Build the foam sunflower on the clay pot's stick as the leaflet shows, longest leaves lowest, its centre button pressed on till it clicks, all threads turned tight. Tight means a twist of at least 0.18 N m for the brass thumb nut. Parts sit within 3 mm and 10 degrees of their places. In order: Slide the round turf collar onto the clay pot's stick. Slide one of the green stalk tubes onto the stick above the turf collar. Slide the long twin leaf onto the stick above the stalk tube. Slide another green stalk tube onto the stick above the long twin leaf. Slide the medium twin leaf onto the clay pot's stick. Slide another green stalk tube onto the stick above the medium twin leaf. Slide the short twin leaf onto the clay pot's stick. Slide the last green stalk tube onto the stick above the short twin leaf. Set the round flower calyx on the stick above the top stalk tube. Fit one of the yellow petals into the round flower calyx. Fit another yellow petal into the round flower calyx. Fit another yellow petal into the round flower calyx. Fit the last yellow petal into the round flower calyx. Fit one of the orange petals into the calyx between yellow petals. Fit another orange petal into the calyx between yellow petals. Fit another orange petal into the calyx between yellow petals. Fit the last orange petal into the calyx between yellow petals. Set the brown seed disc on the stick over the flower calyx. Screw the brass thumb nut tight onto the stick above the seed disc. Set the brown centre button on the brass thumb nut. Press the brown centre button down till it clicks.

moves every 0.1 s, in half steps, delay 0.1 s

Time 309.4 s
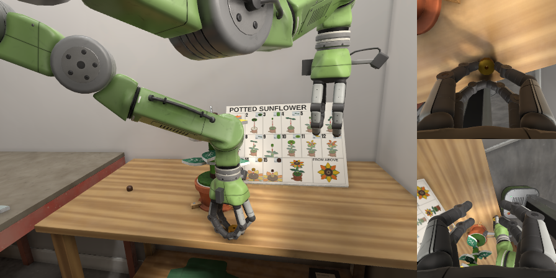C515 R557529378500600500452500412049t518467647i518532647m482532646r482468647e501483327 L505596386500600500583500444022t519519646i518481646m482495641r482506641e441492369

L496456498
L495438496e469494490
L492430491500504500500
L487428487500508500500
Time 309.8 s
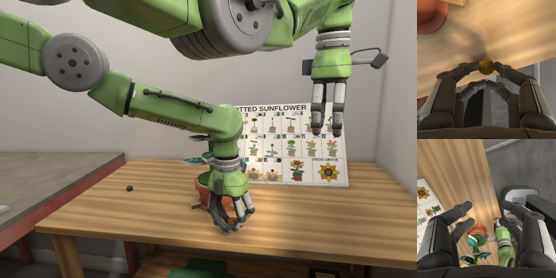C515 R557529378500600500452500412049t518467647i518532647m482532646r482468647e501483327 L504588386500600500583500444021t519519646i518481646m482495641r482506641e437491368

L484430484500510500500
L483432482500512500500
L480430482501514502500
L479424480499516503500
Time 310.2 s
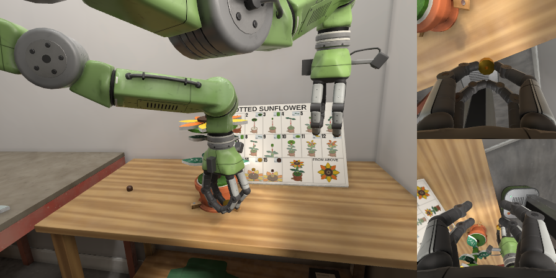C515 R557529378500600500452500412049t518467647i518532647m482532646r482468647e501483327 L502574383501600501579499439021t519519646i518481646m482495641r482506641e429489365

L478418478498516501500
L475410477498518501500
L473400481501518502500
L472390496501520502500e476476495
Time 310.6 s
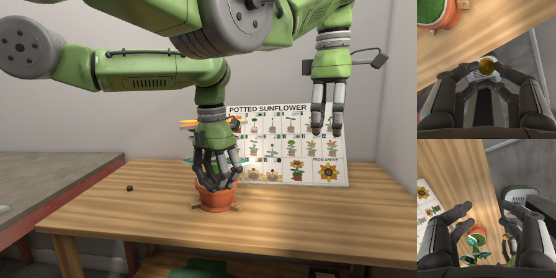C515 R557529378500600500452500412049t518467647i518532647m482532646r482468647e501483327 L497558379501600500572499430021t519519646i518481646m482495641r482506641e422484363

L474388515499520503500
L480394542499518503500
L487404565499516503500
L492420586499514503500
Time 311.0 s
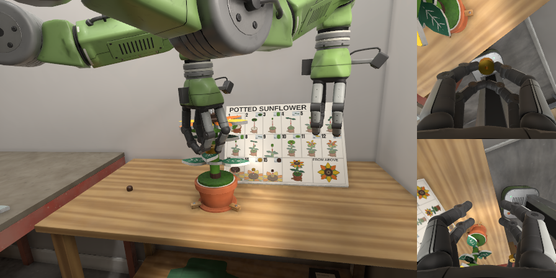C515 R557529378500600500452500412049t518467647i518532647m482532646r482468647e501483327 L493536382501600501562500421021t519519646i518481646m482495641r482506641e417478363

L498432599499510503500
L502444606501508502500
L501448608500506500500
L501452604500506500500
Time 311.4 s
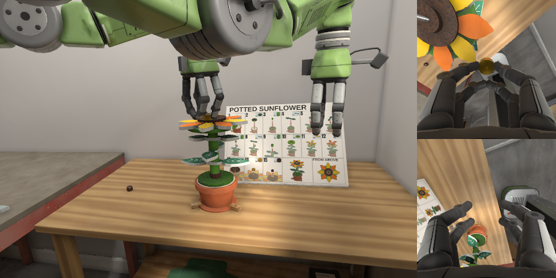C515 R557529378500600500452500412049t518467647i518532647m482532646r482468647e501483327 L492522401500600500555500417021t519519646i518481646m482495641r482506641e423472370

L501460592502506499500
L500484563
L499506533
L497512511
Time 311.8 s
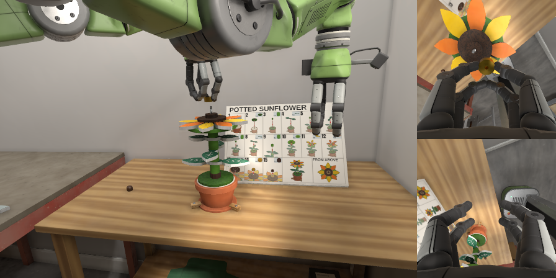C515 R557529378500600500452500412049t518467647i518532647m482532646r482468647e501483327 L493514420500600500552499415021t519519646i518481646m482495641r482506641e429467379

hold
hold
Le509528507
Le510528506
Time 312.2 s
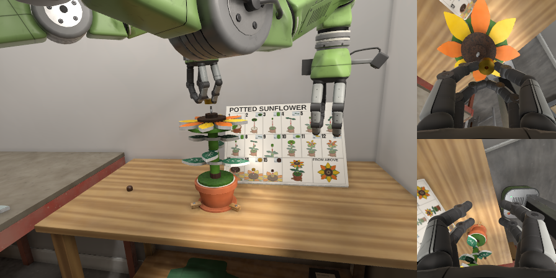C515 R557529378500600500452500412049t518467647i518532647m482532646r482468647e501483327 L493516421500600500552500415021t519519646i518481646m482495641r482506641e429468380

Le509524507
hold
L497498499
L497498502
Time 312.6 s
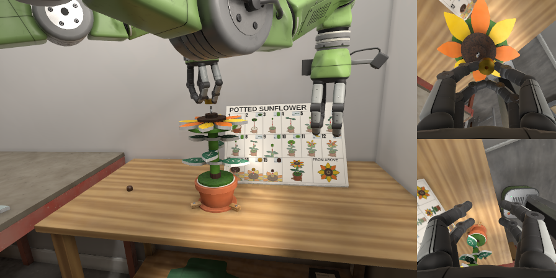C515 R557529378500600500452500412049t518467647i518532647m482532646r482468647e501483327 L493516422500600500552500415021t519519646i518481646m482495641r482506641e429469380

L498500517
L500502532499500503500
L501504530
L499506519
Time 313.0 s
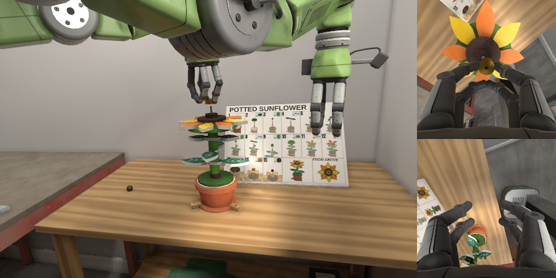C515 R557529377500600500452500412049t518467647i518532647m482532646r482468647e501483327 L494517426499600500552500415021t519519646i518481646m482495641r482506641e431468382

L497510506
L496510500
L495510496
L496510498
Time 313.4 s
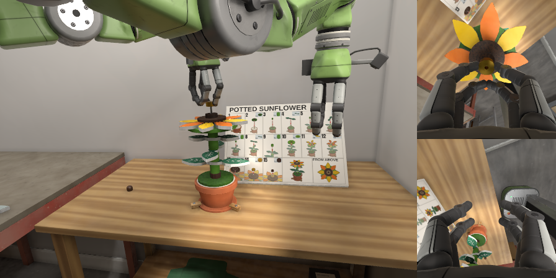C515 R557529378500600500452500412049t518467647i518532647m482532646r482468647e501483327 L494519428499600500552500415021t519519646i518481646m482495641r482506641e432469383

L497508499
hold
hold
hold
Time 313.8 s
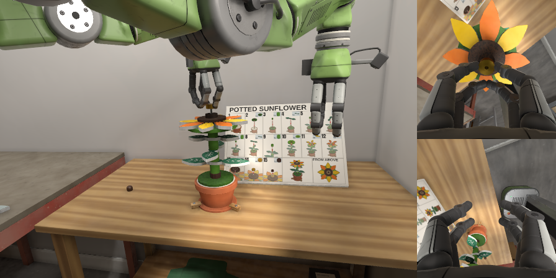C515 R557529378500600500452500412049t518467647i518532647m482532646r482468647e501483327 L494520427499600500552500415021t519519646i518481646m482495641r482506641e432469383

L496506498
L497516499
L497518499
L496510500500508500500
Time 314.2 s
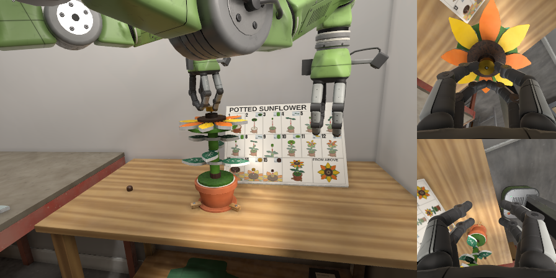C515 R557529378500600500452500412049t518467647i518532647m482532646r482468647e501483327 L494523427499600500552500415021t519519646i518481646m482495641r482506641e432470383

L494506506500546500500t500478490i501532485
L493502511500588500500
L495502515500612500500
L496502516500618500500
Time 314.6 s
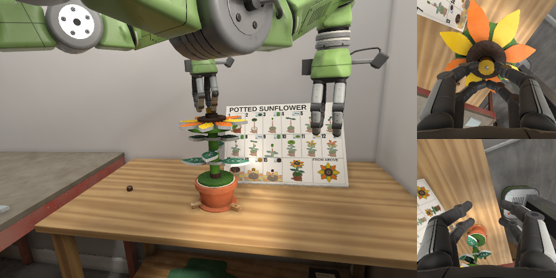C515 R557529377500600500452500412049t518467647i518532647m482532646r482468647e501483327 L493523429499600500515500401021t519518646i518481646m482495641r482506641e432472384

L500502516500620500500
L504502514501618502500
L507502512501618502500
L509502511500618500500
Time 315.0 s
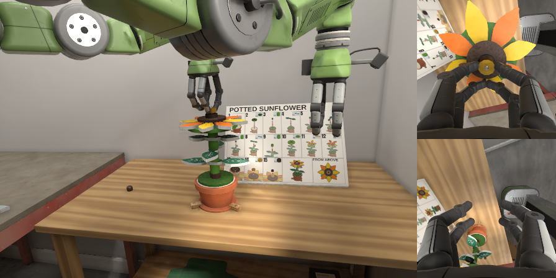C515 R557529378500600500452500412049t518467647i518532647m482532646r482468647e501483327 L494523432500600501436501423021t519519646i518481646m482495641r482506641e433475386

L511502507500618500500
L512502505500616500500
L513502502500618500500
L512502497500618500500
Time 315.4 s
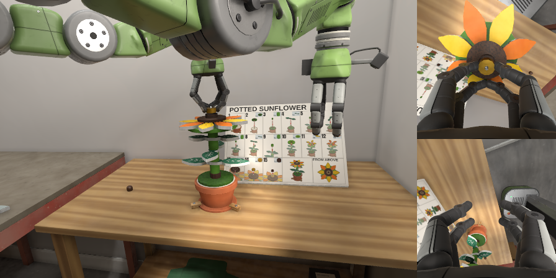C515 R557529378500600500452500412049t518467647i518532647m482532646r482468647e501483327 L497523434500600501400500495021t519519646i518481646m482495641r482506641e436478388

L512502493502618499500
L511502491502618499500
L507502489500618500500
L506502487501618502500
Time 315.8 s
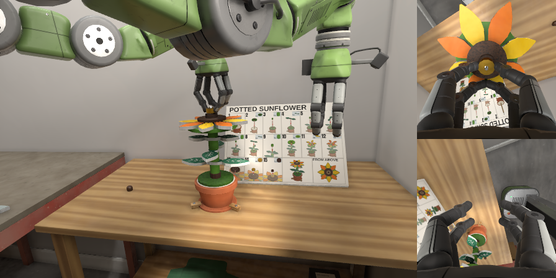C515 R557529378500600500452500412049t518467647i518532647m482532646r482468647e501483327 L500523433501600500430501571021t519518646i518481646m482495641r482506641e438480389

L503502485501618502500
L500500484500618500500i501532485
L495502484500616500500i501532484
Re501502502 L493502483500616500500i501532484e496506493
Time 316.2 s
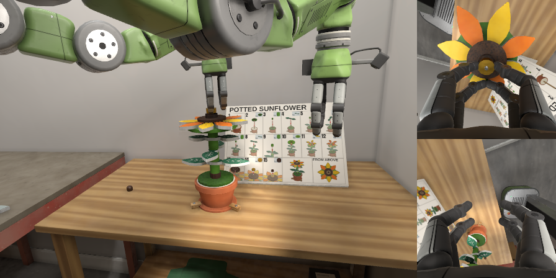C515 R557529378500600500452500412049t518467647i518532647m482532646r482468647e501483327 L501523429501600500506500600021t519518645i518481646m482495641r482506641e440483388

L489500485500616500500i501532485
L487500487500618500500i501532484
L484502489500618500500i501532484
L482500492500618500500i502532484
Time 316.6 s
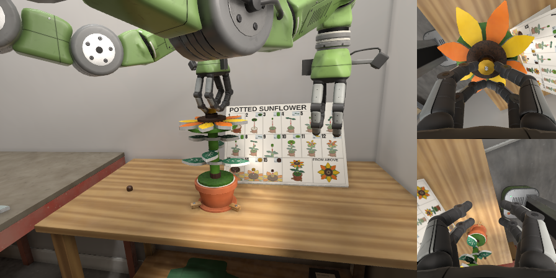C515 R557529377500600500452500412049t518467647i518532647m482532646r482468647e501483327 L500523426500600500577500563021t519518645i518481646m482495641r482506641e439485386

L481500495500618500500i502532484
L480500498500610500500i502532484
L486500499500572500500i502532484
Li502532484e494474497
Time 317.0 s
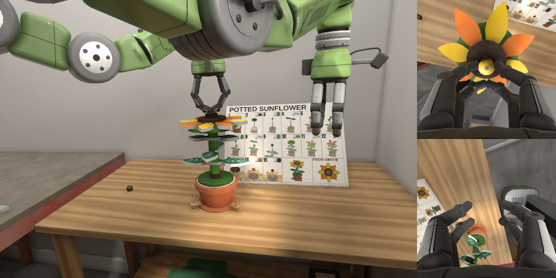C515 R557529378500600500452500412049t518467647i518532647m482532646r482468647e501483327 L497523425500600500599500490021t519518646i518481646m482495641r482506641e437488385

Li502532484e495470499
Li502532484e496470498
Li502532484
Li502532484
Lt499483494i501525490m500513494r500487494
L497500499500498500500t500494498i501509497m500504498r500495498
Re501502502 L498500501500488500500t500501500i500499500m500499500r500501500e500490500
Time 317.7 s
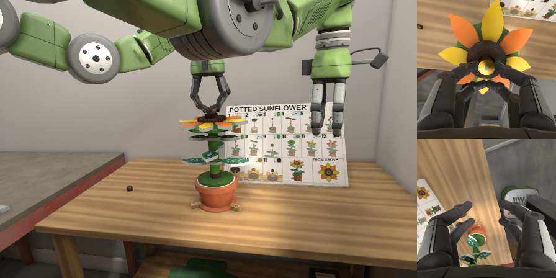C515 R557529378500600500452500412049t518467647i518532647m482532646r482468647e501483327 L497523425500600500599500485021t519519646i518481646m482495641r482506641e437489385

L504500500500448500500
L511502498502406499500t500501500i500499500m500499500r500502500
L514500501502382499500t500501500i500498500m500498500r500502500
L514498504502376499500t500505500i500495500m500492501r500508501
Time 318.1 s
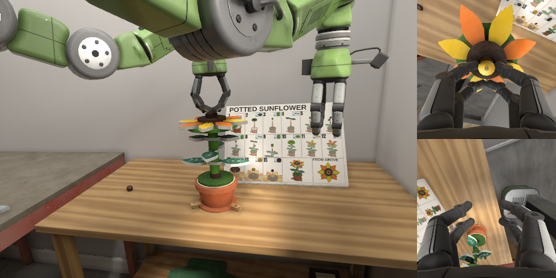C515 R557529378500600500452500412049t518467647i518532647m482532646r482468647e501483327 L498524426499600500598501519026t519521646i518479646m482493642r482508642e437486385

L511496510501376497500t500506500i500495500m500486503r500513503
L508498514499376498500t500504500i500497500m500486503r500513503
L505498516500376500500t500501500m500489503r500510503
L501498518500376500500m500493502r500506502
